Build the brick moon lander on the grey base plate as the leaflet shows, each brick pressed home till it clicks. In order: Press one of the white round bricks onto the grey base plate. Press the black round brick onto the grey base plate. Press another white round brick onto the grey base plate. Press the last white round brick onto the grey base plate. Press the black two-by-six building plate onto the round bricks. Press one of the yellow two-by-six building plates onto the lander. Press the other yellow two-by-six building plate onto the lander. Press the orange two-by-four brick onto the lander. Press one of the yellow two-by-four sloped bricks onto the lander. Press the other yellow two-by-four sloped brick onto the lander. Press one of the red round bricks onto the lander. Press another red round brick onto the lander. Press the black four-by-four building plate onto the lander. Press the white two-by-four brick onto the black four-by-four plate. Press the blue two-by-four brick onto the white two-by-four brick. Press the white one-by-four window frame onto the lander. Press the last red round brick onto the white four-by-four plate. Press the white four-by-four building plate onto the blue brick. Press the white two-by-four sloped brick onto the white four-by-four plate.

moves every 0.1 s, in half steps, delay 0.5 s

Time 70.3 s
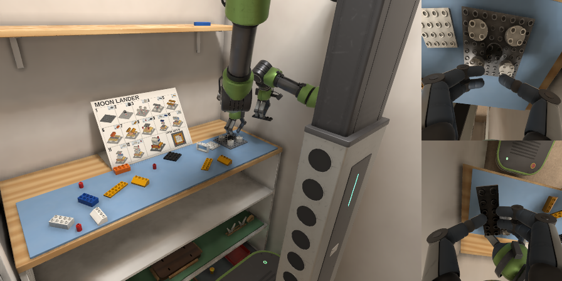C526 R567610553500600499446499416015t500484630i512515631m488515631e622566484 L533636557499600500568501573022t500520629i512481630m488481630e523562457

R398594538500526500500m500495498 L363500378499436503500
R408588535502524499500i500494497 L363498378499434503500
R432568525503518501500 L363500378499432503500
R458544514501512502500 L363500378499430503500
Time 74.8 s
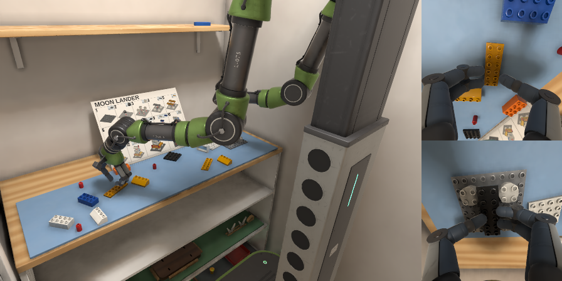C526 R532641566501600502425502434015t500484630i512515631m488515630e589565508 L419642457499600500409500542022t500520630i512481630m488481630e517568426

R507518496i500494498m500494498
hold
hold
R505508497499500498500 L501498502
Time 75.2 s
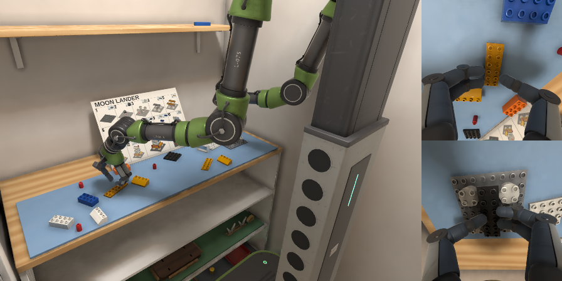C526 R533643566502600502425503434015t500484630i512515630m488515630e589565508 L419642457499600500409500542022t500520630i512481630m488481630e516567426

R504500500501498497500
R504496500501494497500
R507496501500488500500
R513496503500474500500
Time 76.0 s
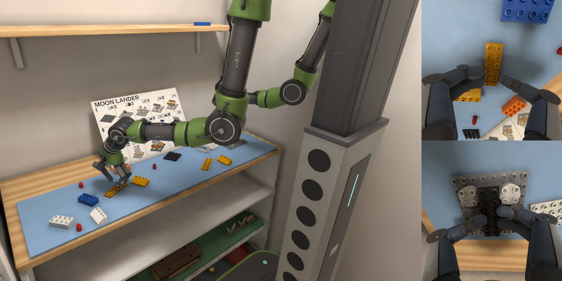C526 R533643566503600502426503432015t500484629i512516631m488516630e588565508 L419642457500600500409500542022t500520630i512481630m488481630e516568426

R516500505500460500500
R509500504500474500500
R505502502t500504498m500497499
Rt500501500i500499500m500499500
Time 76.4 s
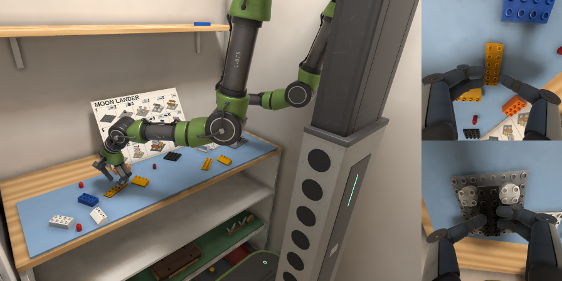C526 R535643567502600502446503416015t500484629i512515631m488515631e595566505 L419642457499600500409500542022t500520630i512481630m488481630e516568426

Rt500499500i500501500m500501500
Rt500497500i500502500m500502500
Rt500496500i500504500m500504500
Rm500504500
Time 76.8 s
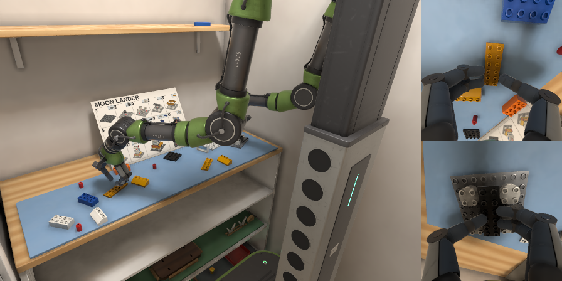C526 R537643568502600502462503408015t500484629i512516631m488515630e598567502 L419642457499600500409500542022t500520630i512481630m488481630e516568426

Rt500497501i500503500
Rt500497501i500503500m500501500
Rt500497501
R504500498i500501500
R502494499t500499500i500499500
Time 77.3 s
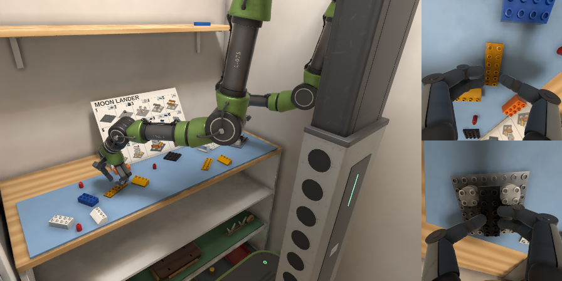C526 R537643568502600502462503407019t500482629i512518631m488518631e598567502 L419642457499600500409500542022t500520630i512481630m488481630e516568426

R502484499t500501500
R501474497501498502500
R496464488500490500500
R489460474500478500500
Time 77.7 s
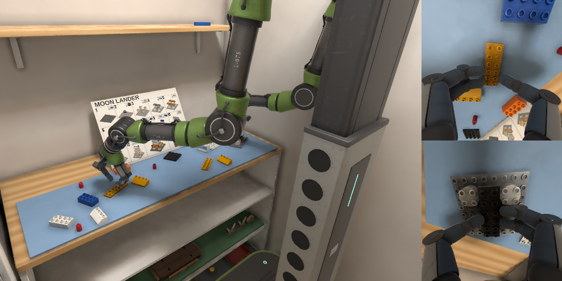C526 R537643568502600502462503407024t500479630i512521631m488519631e598567502 L419642457499600500409500542022t500520630i512481630m488481630e516568426

R473470446500458500500
R458484420498436501500
R446494397498418501500
R441498386498408501500
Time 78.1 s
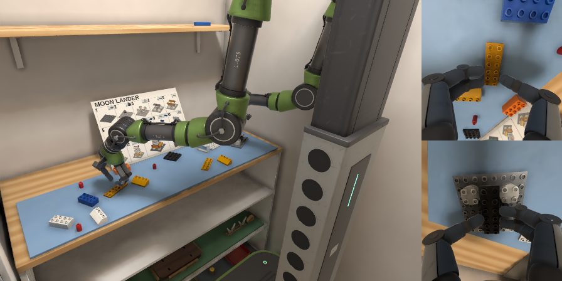C526 R537640567502600503463503407023t500479630i512520631m488519631e600567502 L419642457499600500409500542022t500520630i512481630m488481630e516568426

R437500379498402501500
R435500378496400502500
R435500378496398502500
R436504378496398500500
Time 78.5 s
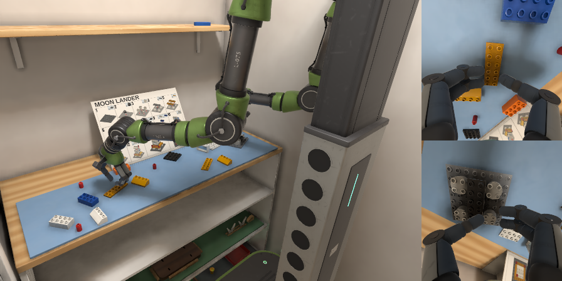C526 R531636556501600503493503400023t500480630i512520631m488519631e605568497 L419642457499600500409500542022t500520630i512481630m488481630e516568426

R434512377498398501500
R435520378498400501500
R438526386496408502500
R446528397496418500500
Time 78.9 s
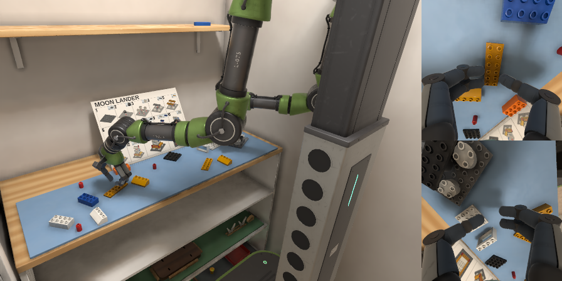C526 R520636537501600502547501412023t500480630i512520631m488519631e610568495 L419642457499600500409500542022t500520630i512481630m488481630e516568426

R461524426496440502500
R474516453498462501500
R488508477498482501500
hold
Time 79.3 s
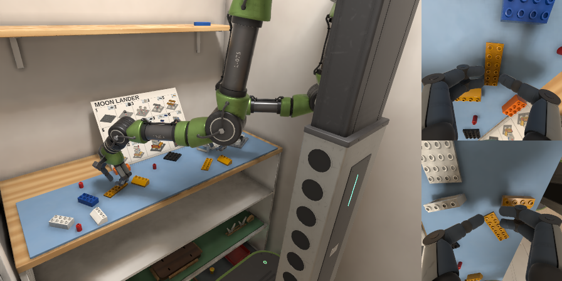C526 R509639517501600501587500451023t500480630i512520631m488519631e609568495 L419642457499600500409500542022t500520630i512481630m488481630e516568426

hold
hold
hold
R503510501 L504510498
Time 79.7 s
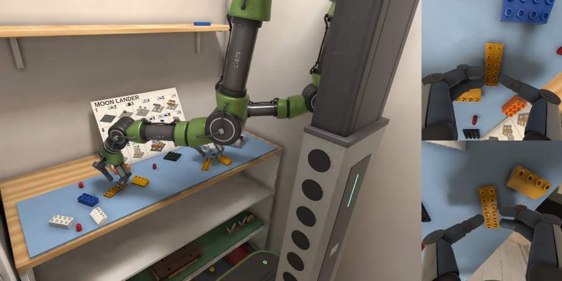C526 R504642507500600501597500476023t500480630i512520631m488519631e605568495 L419642457500600500409500542022t500520630i512481630m488481630e516568426

R503520501 L504520500
R503528501 L504530500
R503530501 L503532501500500500500
R503526501 L502528499
R503520501 L502520499
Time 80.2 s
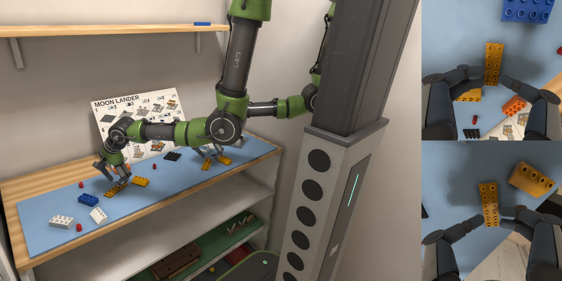C526 R504642507500600500597500477023t500480630i512520631m488519631e605568495 L419642457499600500409500542022t500520630i512481630m488481630e516567426

hold
R504504498
hold
R504498498498498501500t500505500i500496500m500496500 Lt500496500i500504500m500504500
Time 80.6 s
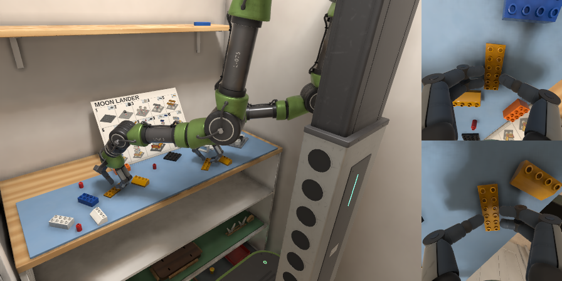C526 R504647507500600500597500477023t500480630i512520631m488519631e604568495 L419647457500600500409500542022t500520630i512481630m488481630e515567427

Ri500495500m500495500 Lt500495500i500505500m500505500
Rt500505500i500495500m500495500 Lt500495500
Rt500505500i500495500m500495500 Lt500495500i500505500m500505500
Rt500501500i500499500m500499500 Lt500499500i500501500m500501500
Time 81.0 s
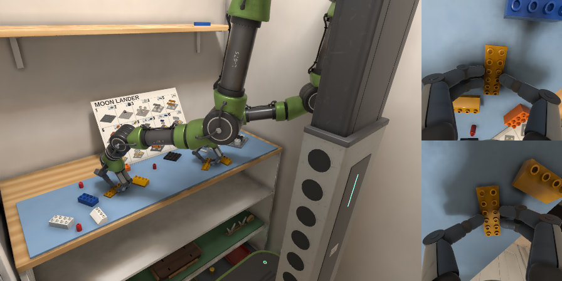C526 R504649507500600500597500477023t500480630i512520631m488519631e603568495 L419649457500600500409500542022t500520630i512481630m488481630e515567427

Rt500503497i500498498m500498498 Lt500497498i500502499m500502499
Rt500506496i500496497m500496497 Lt500494496i500504498m500504498
Rt500507495i500495497m500495497 Lt500493495i500505497m500505497
hold
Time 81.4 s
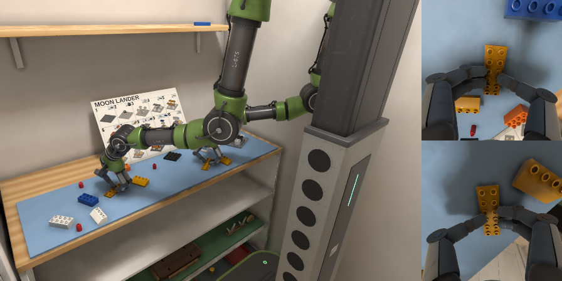C526 R504649507500600499598500478015t500484630i512516631m488516631e603568495 L419649457500600500409500542015t500516630i512484631m488485631e515567427

Rt500507496
hold
hold
R502488499 L502486499
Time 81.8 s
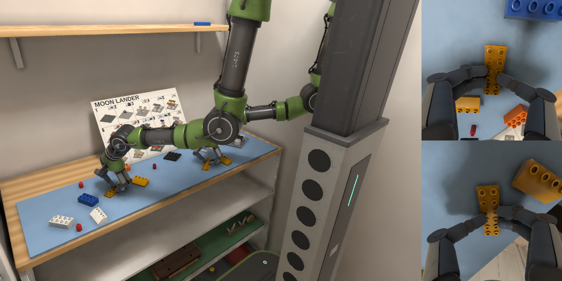C526 R504649507500600499598500478015t500484630i512516631m488516631e603568495 L419649457500600500409500542015t500516630i512485631m488485631e515567427

R504470503501502502500 L505468502
R516436510501510502500 L513438509500504500500
R533404521500522500500 L529416521500508500500
R564380544500546500500 L555420548500520500500
R598372565499570498500 L583442572500530500500
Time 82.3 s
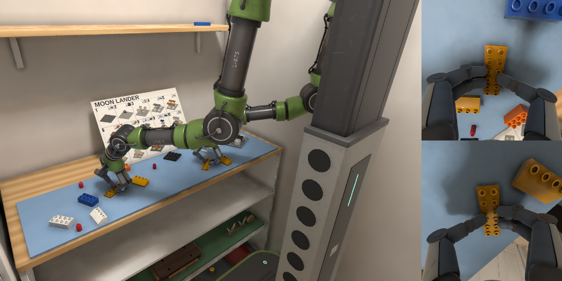C526 R504648507500600499598500478015t500484630i512516631m488516631e604568495 L419648457500600500409500542015t500516629i512485631m488485631e515567427

R623370584499590498500 L607468594499542498500
R636374593501604497500 L621486603499548498500
R638398597502610499500 L626494609500552500500
R637426595502614499500 L627498611502554499500
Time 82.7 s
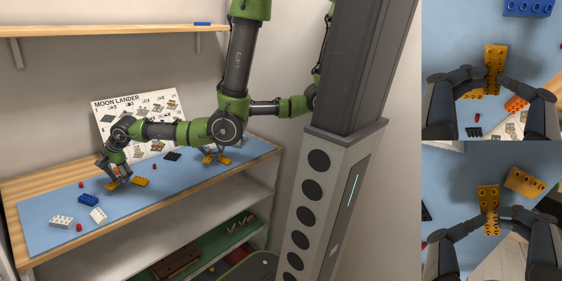C526 R506638509500600499596500471015t500484630i512516631m488516631e607568495 L421639459500600500410500544015t500516629i512485631m488485631e518568426

R632460590501614497500 L628500613502556499500
R629480588501614497500 L628500613502558499500
R625494585501614497500 L629500614502558499500
R620500583501612497500 L629500614502558499500
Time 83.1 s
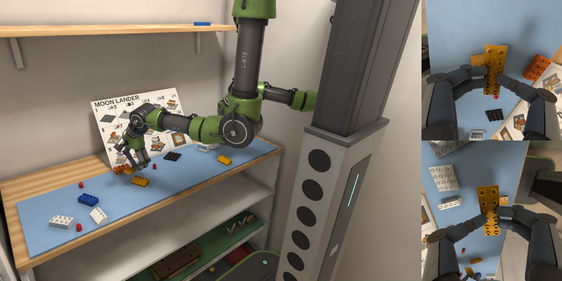C526 R525617522499600499571500429015t500484630i512516631m488516631e621567492 L438633474500600499423500563015t500516629i512485631m488485631e526568423

R610502577501604497500 L630500612501558497500
R596500566503592496500 L630500612501556497500
R571500547503568496500 L629500614501556497500
R544500529501544497500 L629500614502554499500
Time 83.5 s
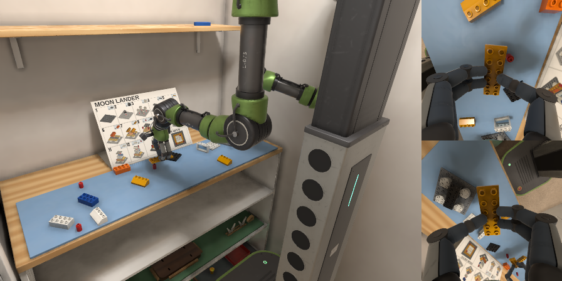C526 R549610539499600499507499400015t500484630i512516631m488516631e628566486 L461633495499600499450500587015t500516629i512485631m488485631e530568419

R522502513 L629500614502552499500
L630500612502548499500
R504500500 L629500614501546497500
L629504614501544497500
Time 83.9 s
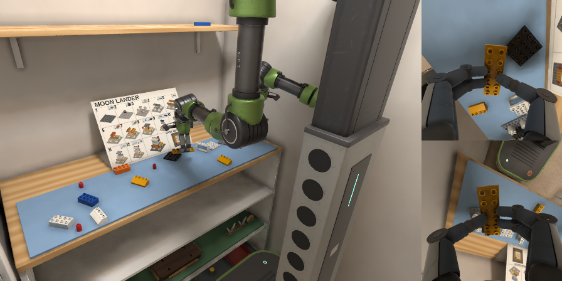C526 R565610550499600499455499411015t500484630i512516631m488516631e625566482 L482634514499600499480501598015t500516629i512485631m488485631e526568421

L629510614501542497500
L628520613502540499500
L619526604502534499500
L604528591502528499500
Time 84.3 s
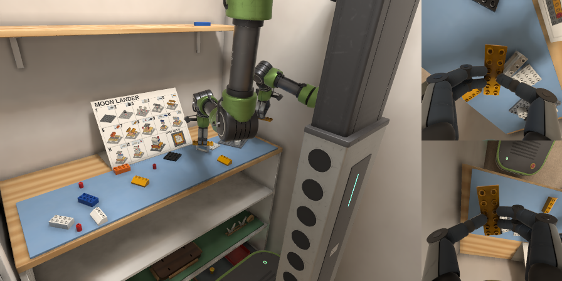C526 R568610552499600499447499415015t500484630i512516631m488516631e624566482 L503634532498600499508501600015t500516629i512485631m488485631e523568432

L575522565501520497500
L547514539
L522506518502506499500
hold
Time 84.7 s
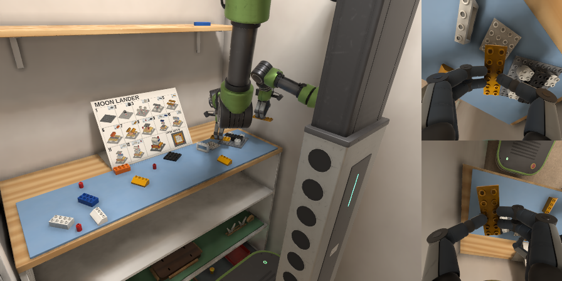C526 R568610552500600500447499415015t500484630i512516631m488516631e624566482 L523637551498600499531501595015t500516629i512485631m488485631e523564449

hold
L500498500502500499500
hold
hold
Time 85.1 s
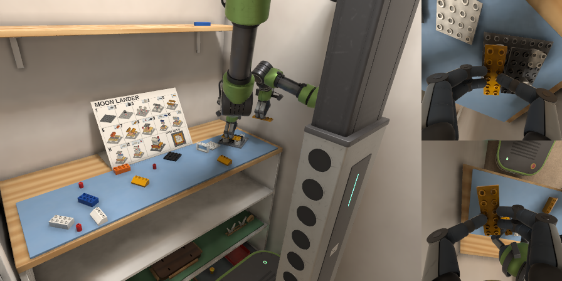C526 R568610552500600499447499415015t500484630i512516631m488516631e624566482 L533640560499600499539501592015t500516629i512485631m488485631e525561460

hold
hold
R498498496 L498498496
hold
hold
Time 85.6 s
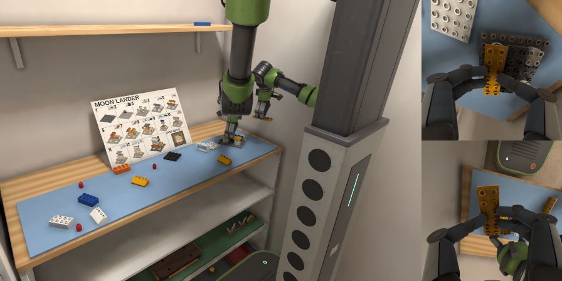C526 R568610552500600499447499415015t500484630i512516631m488516631e624566482 L534640560499600500539500592015t500516629i512485631m488485631e525561460

hold
L499500498500504500500
L499500498497508499500
L500502500
L500502500
L500504500
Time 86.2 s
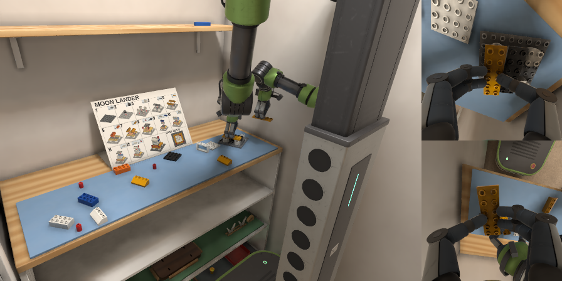C526 R568610552500600499447499415015t500484630i512516631m488516631e624566482 L533640560499600500539500592015t500516629i512485631m488485631e525561460

hold
L502502499
L501504497
L501506497
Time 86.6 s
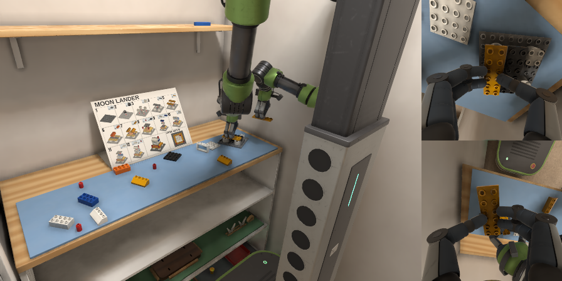C526 R568610552500600499447499415015t500484630i512516631m488516631e624566482 L533640560499600499542501591015t500516629i512485631m488485631e525560461

L500508496
L499512494t500493497i500506497m500506497
L498518492498500501500
L499524489
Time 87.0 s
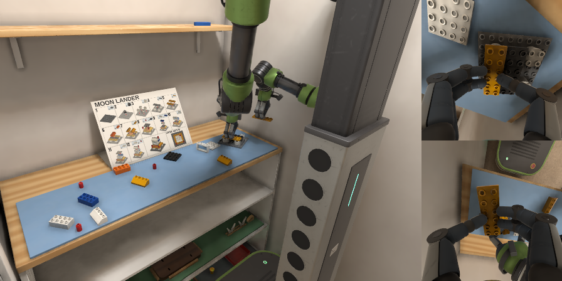C526 R568610552500600499447499415015t500484630i512516631m488516631e624566482 L533641560500600499542501591015t500516629i512485631m488485631e525560462

L498528487
L497532486496500500500
L498534483
L498534483
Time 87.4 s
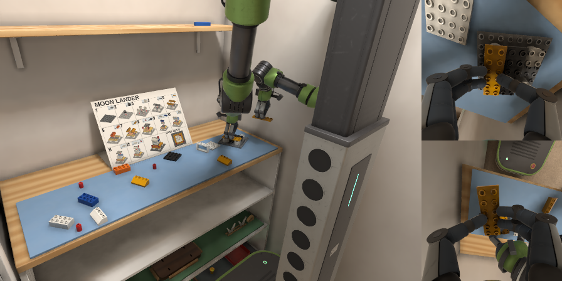C526 R568610552500600500447499415015t500484630i512516631m488516631e624566482 L533642560500600499542501591015t500516629i512485630m488485630e525560462

hold
hold
hold
L499514489498500501500t500495499i500505499m500505499
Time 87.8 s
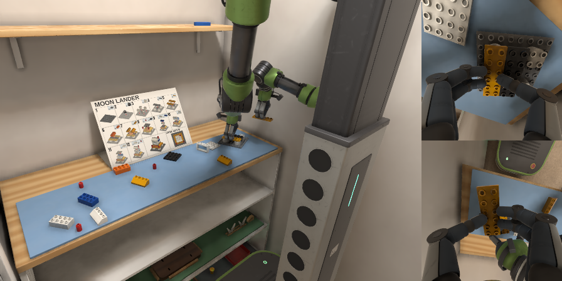C526 R568610552499600500447499415015t500484630i512516631m488516631e624566482 L533643560500600499542501591015t500516628i512484630m488484630e525559463

R498500501500502500500 L500502496500500500500t500498500i500502500m500502500
R496500502500506500500 L500498496t500501500i500499500m500499500
R495498503500514500500 L499494498t500502500i500498500m500498500
R487498509500536500500 L499484498
R477498521504560503500 L498474496
R454498546511580513500 L487464488500502500500i500498500m500498500
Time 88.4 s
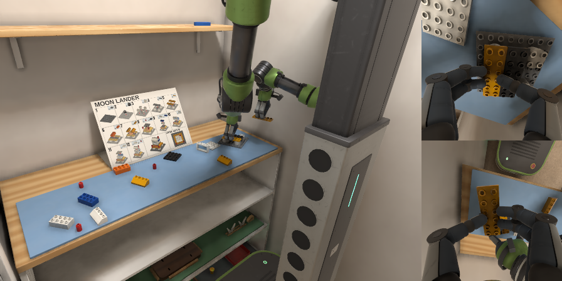C526 R568610552499600500447499415015t500484630i512516631m488516631e624566483 L533643560500600500542500591015t500516627i512484630m488484630e525560463

R434498573520590526500 L469464478500506500500t500505501i500495500m500495500
R419498592526592538500 L433472460500512500500t500514502i500487501m500487501
R417500598526592547500 L398484439500516500500t500514502i500487501m500487501
R420500591522592552500 L369494422500520500500m500490501
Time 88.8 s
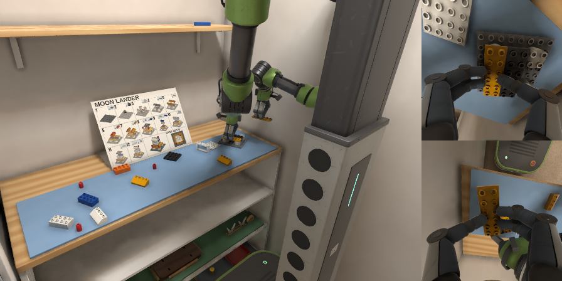C526 R567610553499600499437499422015t500484630i512516631m488516631e620567486 L533642561500600500542500591018t500518627i512483630m488483630e525560462

R428500579514592555500 L354498410500520500500t500505501
R437500565506592557500 L348498406500520500500
R446504554497594557500 L345498405500520500500
R457516539488594551500 L343498406500518500500i500499500
